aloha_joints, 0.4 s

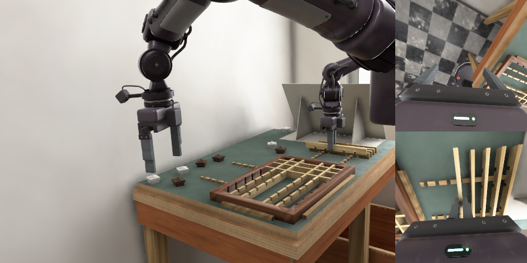R joints 99 75 -124 96 -65 0 -69, 422 -440 70, 0 0 -100, -1 -100 0, 7. L joints 135 56 -142 99 -74 21 143, 477 372 237, 0 0 -100, 31 -95 0, 110. Torso joints 769. Base. Camera -97 867 462, 67 -71 -22, -74 -67 -8
[2.358, 0.985, -2.483, 1.729, -1.294, 0.365, 2.491, 1.00, 1.736, 1.303, -2.157, 1.667, -1.133, 0.002, -1.213, 0.06, 0.769, 0.000, 0.000, 0.000]

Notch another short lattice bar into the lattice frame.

[2.357, 0.984, -2.483, 1.727, -1.293, 0.366, 2.491, 1.00, 1.756, 1.259, -2.077, 1.803, -1.214, 0.013, -1.038, 0.00, 0.769, 0.000, 0.000, 0.000]
